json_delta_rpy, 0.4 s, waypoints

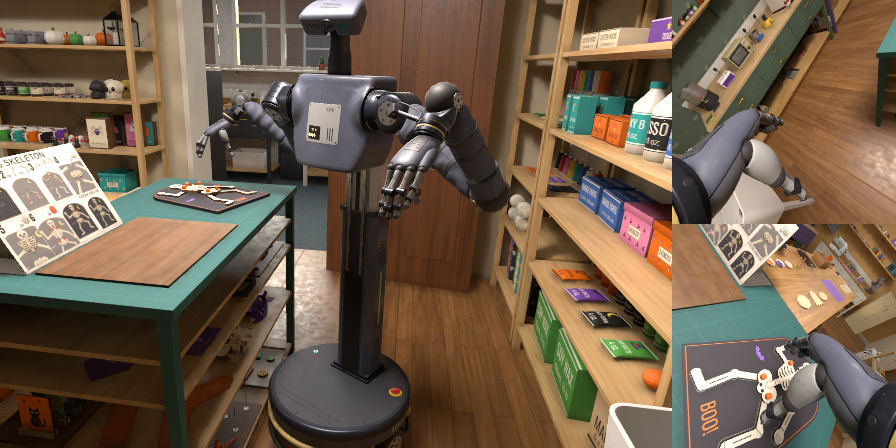R 75 -585 1047, 0 0 -100, 84 -54 0, 96, tips 15 -12 123, 21 106 124, 4 106 126, -12 107 122, -28 105 102. L 409 460 1126, 0 0 -100, -100 0 0, 96, tips 15 12 123, 21 -106 124, 4 -106 125, -13 -107 122, -28 -104 102. Base. Camera 1185 927 1382, -74 -60 -32, -64 77 3

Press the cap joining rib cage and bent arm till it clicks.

{"done": true}
